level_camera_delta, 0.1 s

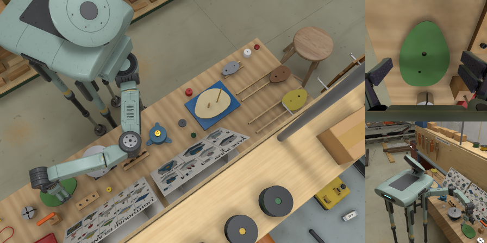R -543 1366 135, -5 100 -5, 63 0 -78, 120. Base. Camera 1412, 1 95 32, 100 -1 0

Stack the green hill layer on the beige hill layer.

R500508502500499501500 B500500500
